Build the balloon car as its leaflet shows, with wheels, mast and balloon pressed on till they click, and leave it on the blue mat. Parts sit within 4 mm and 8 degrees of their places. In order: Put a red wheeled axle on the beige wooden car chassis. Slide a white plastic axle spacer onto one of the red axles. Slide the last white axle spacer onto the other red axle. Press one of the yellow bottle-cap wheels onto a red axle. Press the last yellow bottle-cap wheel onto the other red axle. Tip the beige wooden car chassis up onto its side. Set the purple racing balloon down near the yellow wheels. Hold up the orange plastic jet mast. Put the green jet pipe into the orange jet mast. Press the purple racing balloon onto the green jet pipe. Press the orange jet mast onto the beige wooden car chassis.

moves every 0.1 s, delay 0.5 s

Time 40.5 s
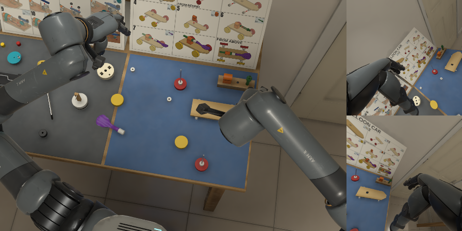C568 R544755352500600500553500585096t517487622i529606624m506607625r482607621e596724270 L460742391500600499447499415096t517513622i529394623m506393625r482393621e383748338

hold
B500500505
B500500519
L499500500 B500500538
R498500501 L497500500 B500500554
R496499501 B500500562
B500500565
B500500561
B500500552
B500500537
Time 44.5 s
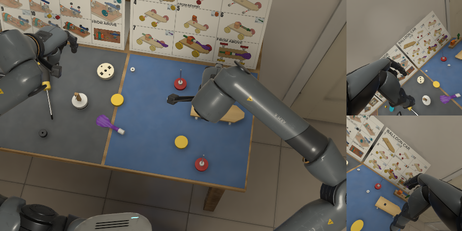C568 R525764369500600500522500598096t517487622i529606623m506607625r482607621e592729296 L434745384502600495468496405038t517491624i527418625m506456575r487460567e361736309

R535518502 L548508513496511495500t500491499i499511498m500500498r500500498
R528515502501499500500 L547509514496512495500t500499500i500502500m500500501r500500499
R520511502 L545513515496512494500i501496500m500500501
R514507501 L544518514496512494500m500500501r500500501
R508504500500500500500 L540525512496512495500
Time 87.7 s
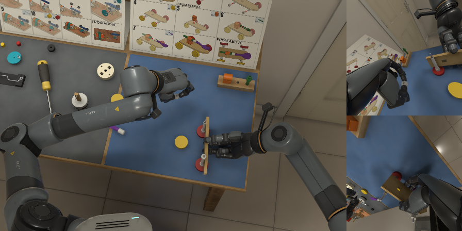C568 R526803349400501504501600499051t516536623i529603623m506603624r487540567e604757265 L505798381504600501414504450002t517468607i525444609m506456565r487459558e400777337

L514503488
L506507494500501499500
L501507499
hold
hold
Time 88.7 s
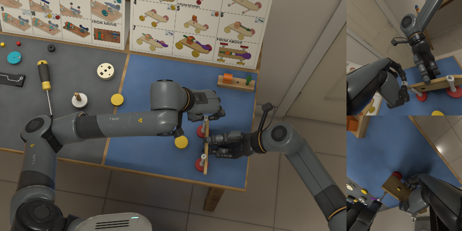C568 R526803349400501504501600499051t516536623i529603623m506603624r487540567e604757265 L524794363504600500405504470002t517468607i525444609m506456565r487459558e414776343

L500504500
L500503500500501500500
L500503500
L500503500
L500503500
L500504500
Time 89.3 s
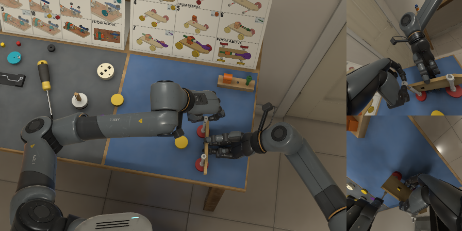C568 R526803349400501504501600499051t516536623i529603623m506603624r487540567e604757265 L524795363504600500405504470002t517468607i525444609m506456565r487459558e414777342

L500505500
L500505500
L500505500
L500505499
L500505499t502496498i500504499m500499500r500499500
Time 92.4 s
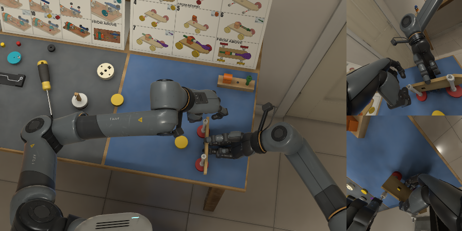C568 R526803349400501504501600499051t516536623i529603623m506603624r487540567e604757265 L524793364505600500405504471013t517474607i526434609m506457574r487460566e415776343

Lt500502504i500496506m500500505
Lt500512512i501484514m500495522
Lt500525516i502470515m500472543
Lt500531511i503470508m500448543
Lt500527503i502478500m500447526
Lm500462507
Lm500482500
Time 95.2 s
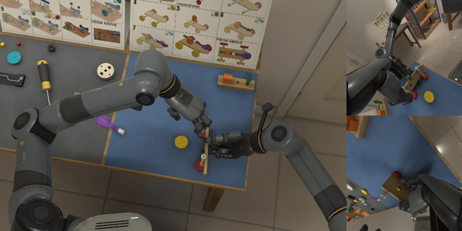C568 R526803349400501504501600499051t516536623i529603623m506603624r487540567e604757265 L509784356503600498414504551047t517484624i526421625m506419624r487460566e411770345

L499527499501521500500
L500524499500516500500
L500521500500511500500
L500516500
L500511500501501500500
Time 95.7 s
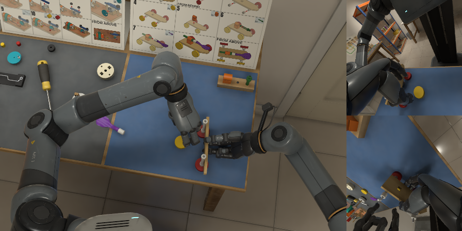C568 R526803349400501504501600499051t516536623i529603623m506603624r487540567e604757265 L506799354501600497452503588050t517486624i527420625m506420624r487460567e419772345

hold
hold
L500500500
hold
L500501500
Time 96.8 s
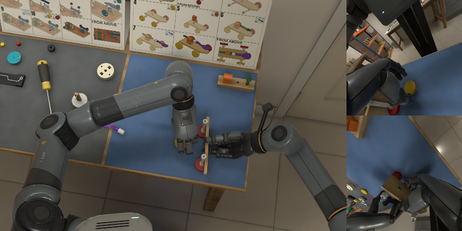C568 R526803349400501504501600499051t516536623i529603623m506603624r487540567e604757265 L506813354500600498477502597050t517486623i527420625m506420624r487460567e424775344

L500502500
hold
hold
Lt500495500i500505500m500505500
hold
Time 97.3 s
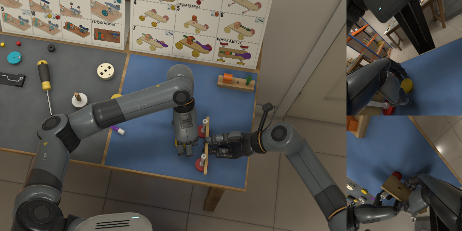C568 R526803349400501504501600499051t516536623i529603623m506603624r487540567e604757265 L506818353499600498478502597050t517486623i527420625m506420624r487460567e425777344

Lt500495500i500505500m500505500
Lt500496500i499505500m500505500
Lt500496500i499505500m500505500
Lt500496500i499505500m500505500
Lt500499500i499506500m500505500
Lt500494499i500504499m500502499
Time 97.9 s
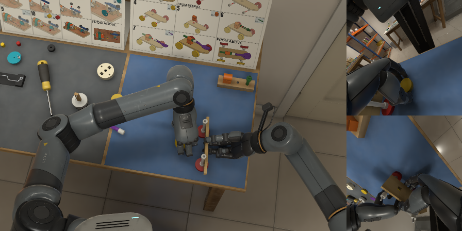C568 R526803349400501504501600499051t516536623i529603623m506603624r487540567e604757265 L506819353499600498478502597042t517483624i526424625m506424624r487460567e425777343

Lt502479495i499510497m500508497r500500497
Lt503465488i499515495m500513494
Lt504463487i499517495m500516494r500500497
Lt504463487i498519494m500517493r500500497
Lt505464487i498520494r500500497
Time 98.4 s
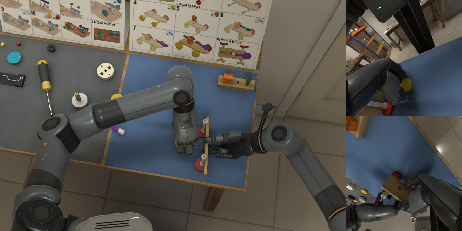C568 R526803349400501504501600499051t516536623i529603623m506603624r487540567e604757265 L506819353499600498478502597035t517481624i526430625m506430625r487460567e425777343

Lr500500497
Lr500500497
L500498500
L500493500r500499497
L499486497499499500500
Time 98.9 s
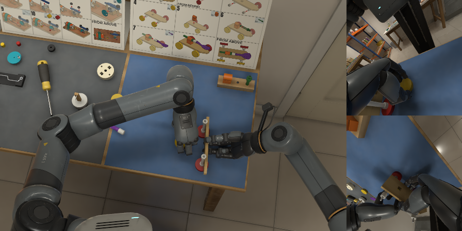C568 R526803349400501504501600499051t516536623i529603623m506603624r487540567e604757265 L506819353499600498478502597031t516478623i526430625m506431624r487460563e425777343

L498480492499497500500e492494503
L496476485500494500500r500499499
L495474476500490500500
L496473470500486500500
L499471469500484500500
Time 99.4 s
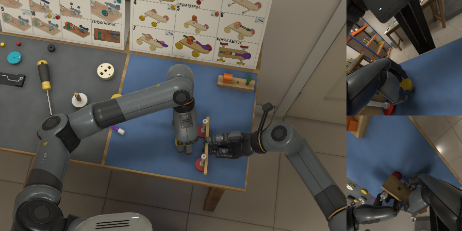C568 R526803350400501504501600499051t516536623i529603623m506603624r487540567e604757265 L506817353500600498477502597031t516478623i526430625m506431624r487459558e425776344

L508470474499483500500
L519469483499483499500
L526471491499484499500
L529476497499486500500
L527484501500490500500
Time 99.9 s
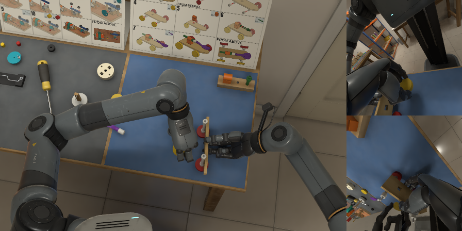C568 R526803350400501504501600499051t516536623i529603623m506603624r487540567e604757265 L505804344500600498463502593031t516478623i526430625m506431624r487458557e417775344

L522493501500493500500
L514501501500496499500
L506506501500498499500
L501507500t507464487m500517494r500499499
hold
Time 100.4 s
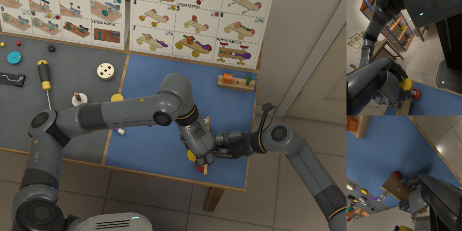C568 R526803349400501504501600499051t516536623i529603623m506603624r487540567e604757265 L516788336501600497436503577031t516478623i526430625m506431624r487458557e420772345

hold
hold
L500501500
L500502500
L500503500500500501500
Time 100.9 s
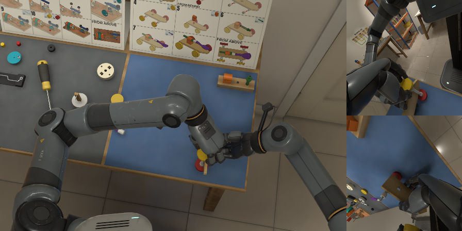C568 R526803350400501504501600499051t516536623i529603623m506603624r487540567e604757265 L522789336501600497432503573031t517478623i526430625m506431624r486457556e424772346

L500503500
L500503500t503464486
L500504500
L500504500
L500504500
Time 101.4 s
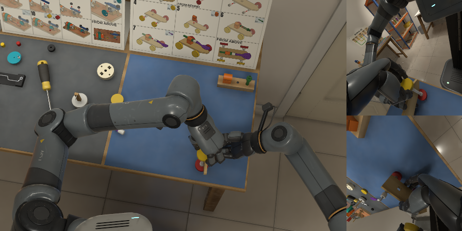C568 R526803349400501504501600499051t516536623i529603623m506603624r487540567e604757265 L522790336501600498432503573031t518478623i526430625m506432624r486457556e424772346

L500504500
L500503500
L500503500
L499504500
L499504500
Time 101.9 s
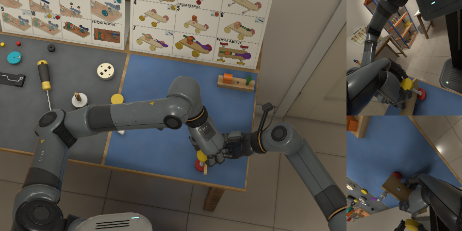C568 R526803349400501504501600499051t516536623i529603623m506603624r487540567e604757265 L522792336501600498432502573031t517477623i526430625m506431624r486457556e424773346

L500504500
L500505500500500501500
L500506500
L500507500
L499507500
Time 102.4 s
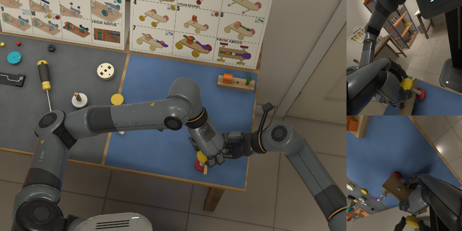C568 R526803349400501504501600499051t516536623i529603623m506603624r487540567e604757265 L522794336501600498432502573030t517477623i526430625m506431624r486457556e424773345

L499507500
L499508500
L500509501
L500510501
L499510501
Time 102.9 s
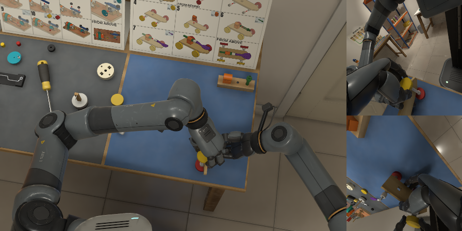C568 R526803349400501504501600499051t516536623i529603623m506603624r487540567e604757265 L522795336500600498432502573030t517477623i526430625m506431624r486457556e424774345

L500500501500500500500
hold
hold
hold
hold
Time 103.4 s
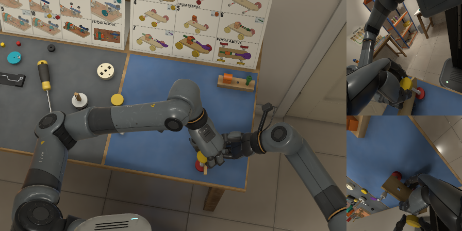C568 R526803349400501504501600499051t516536623i529603623m506603624r487540567e604757265 L522795336501600498432502573029t517477623i526430624m506432624r486457556e424774345

L500501500
Lt503475493i499514497m500512496
L499501500500501501500t501492499i500504499m500504499
Lt500501500i500499500m500499500
Lt500501500i500499500m500499500
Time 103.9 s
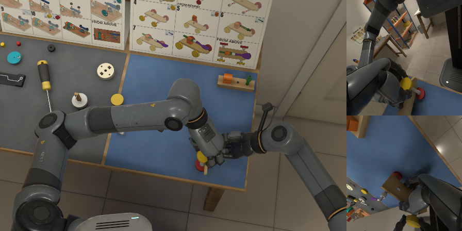C568 R526803349400501504501600499051t516536623i529603623m506603624r487540567e604757265 L522795336501600498432502573030t517477623i526430625m506432624r486457556e424774345

Lt500501500i500498500m500498500
Lt500501500i500498500m500498500
Lt500506500i501494500m500494500r500501502
Lt500509500i501491500m500491500r500502506
Lt500506500i501494500r500503507
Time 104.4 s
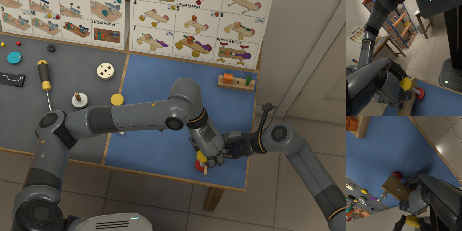C568 R526803349400501504501600499051t516536623i529603623m506603624r487540567e604757265 L522795336500600498432502573033t516479623i526429625m506430624r486457556e424774345

Lr500502507
Lr500501505
Lr500500503
L500499499
L500494499r500500501
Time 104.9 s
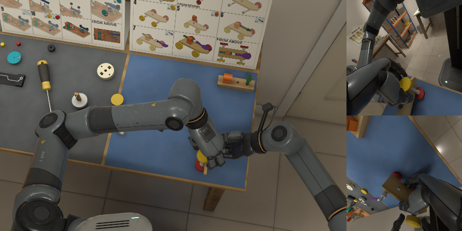C568 R526803349400501504501600499051t516536623i529603623m506603624r487540567e604757265 L522795336500600498432502573048t516486623i526421625m506422625r487459560e424774345

L499487500500499500500
L497479502500497500500
L492476506500494500500
L482480514501489500500
L471487522500484500500
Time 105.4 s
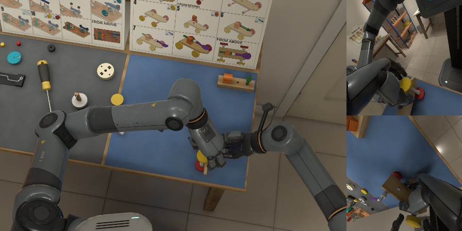C568 R526803349400501504501600499051t516536623i529603623m506603624r487540567e604757265 L522795336500600498432502573051t516487623i527420625m506420625r487460566e424774345

L466494525500480500500
L466501526500478500500
L468505525500478500500
L469506524500477500500
L470506524500476501500
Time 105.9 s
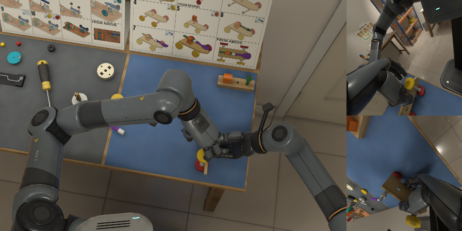C568 R526803349400501504500600499051t516536623i529603623m506603624r487540567e604757265 L516784341500600498423501564051t516487623i527420625m506420625r487460567e420770346

L470506523500475501500
L470507523500475500500
L471507522501475500500
L471507522501475500500
L471507523500475500500
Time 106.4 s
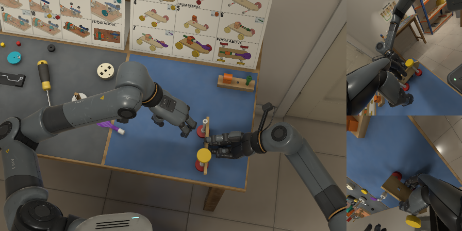C568 R526803349400501504501600499051t516536623i529603623m506603624r487540567e604757265 L498786354501600498404501526051t516487623i527420625m506420625r487460567e399772340

L470507523500475501500
L470508523500475501500
L470509523500475500500
L471512523501476500500
L471516523501477501500
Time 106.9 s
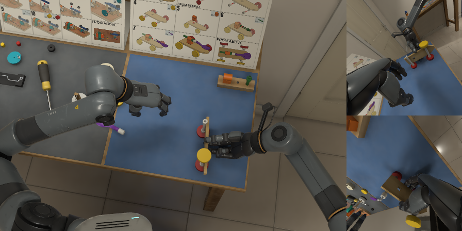C568 R526803349400501504501600499051t516536623i529603623m506603624r487540567e604757265 L482789367502600499402501479051t516487623i527420625m506420625r487460567e382771329

L472521522500479501500
L477526519500481500500
L483529514501484500500
L490528508501488500500
L495524504500492501500
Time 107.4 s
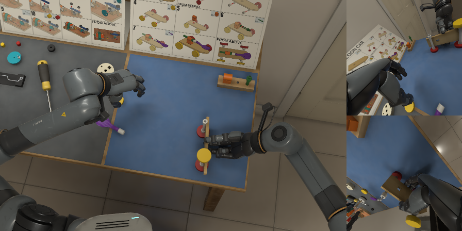C568 R526803349400501504501600499051t516536623i529603623m506603624r487540567e604757265 L465795380501600500423501437051t516487623i527420625m506420625r487460567e373771319

L498519501500496501500
L500512500
L500506500
hold
hold
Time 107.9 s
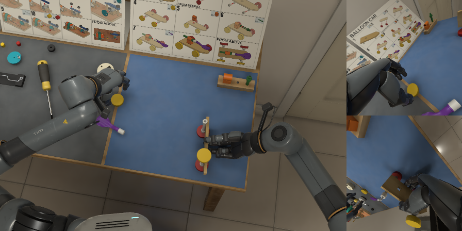C568 R526803349400501504501600499051t516536623i529603623m506603624r487540567e604757265 L456809387501600500445501417051t516487623i527420625m506420625r487460567e371775312

L500500499
L501504499
L501509500501499499500
L500511500
L500510500
L500507500
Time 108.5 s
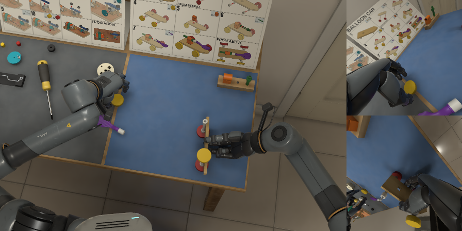C568 R526803349400501504501600499051t516536623i529603623m506603624r487540567e604757265 L455813387500600501447501415051t516487623i527420625m506420625r487460567e372778311

L500505500
hold
hold
hold
Lt501495500i500505500m500505500
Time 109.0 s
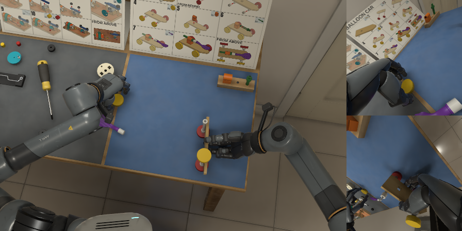C568 R526803349400501504501600499051t516536623i529603623m506603624r487540567e604757265 L455817387501600501447502415051t516487623i527420625m506420625r487460567e372780310

hold
Lt500495500i500505500m500505500
Lt500496500i500505500m500505500
Lt500497500i500505500m500505500
Lt500497500i500505500m500505500
Lt500497500i500505500m500505500
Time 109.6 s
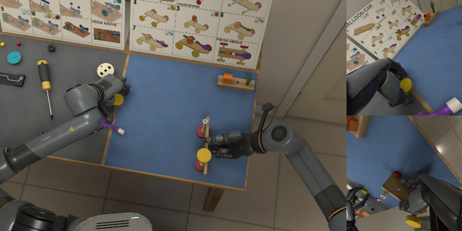C568 R526803349400501504501600499051t516536623i529603623m506603624r487540567e604757265 L456819387501600501447502415049t516486623i527421625m506421625r487460567e372780309

Lt500500501i500501500m500501500
Lt501486498i500506499m500505498r500500499
Lt503472492i499512496m500511495r500500497
Lt504462486i499518494m500516493
Lt504465487r500500497
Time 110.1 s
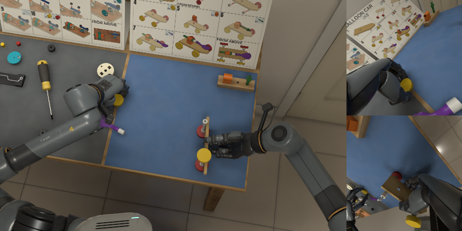C568 R526803349400501504501600499051t516536623i529603623m506603624r487540567e604757265 L456819387501600501447502415036t517481623i526428625m506429625r487460567e372780309

Lt504464487i498520494m500519493r500500497
Lr500500497
Lr500500497
hold
Lr500499497
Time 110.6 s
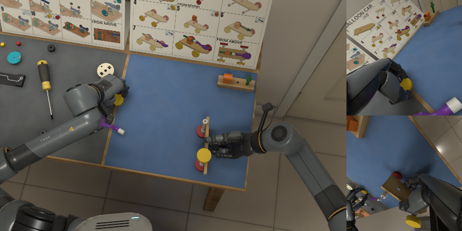C568 R526803349400501504501600499051t516536623i529603623m506603624r487540567e604757265 L455819387501600501447502415031t517477623i526430624m506430624r487460564e372780309

L500497500
L500493500
L504487498500501500500r500499499
L510482495500503500500
L519480492500505500500
L530480489500508500500r500499499
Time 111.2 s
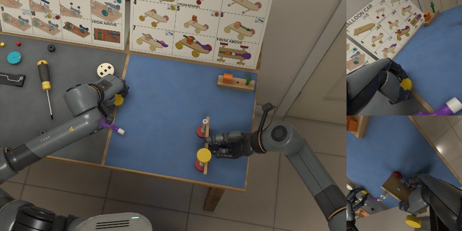C568 R526803349400501504501600499051t516536623i529603623m506603624r487540567e604757265 L455819387501600501447502415031t517478623i526430624m506431624r487460559e372780309

L537480486500511500500
L540481484499513500500
L540482484500514500500
L540483484500516500500
L539483484500516499500
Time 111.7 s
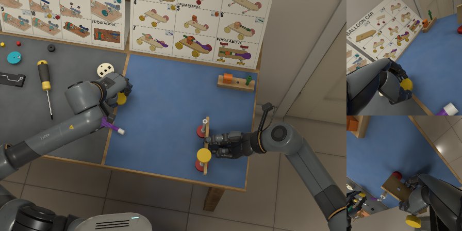C568 R526803349400501504501600499051t516536623i529603623m506603624r487540567e604757265 L460811386501600501444502417031t517478623i526430624m506431624r487458557e373779313

L539483485499516499500
L539483485499516500500
L540483485500516500500
L540483484500515499500
L540483484500514499500
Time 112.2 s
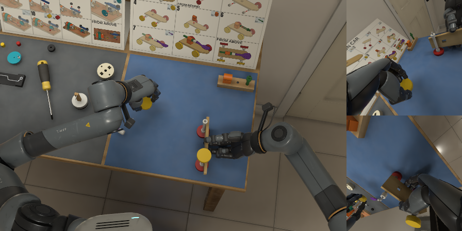C568 R526803349400501504501600499051t516536623i529603623m506603624r487540567e604757265 L481801378501600501425502434031t517478623i526430624m506431624r486457556e384779325

L539485485500513499500
L536487486500511499500
L531491488500508500500
L525497490500505500500
L516503494500503499500
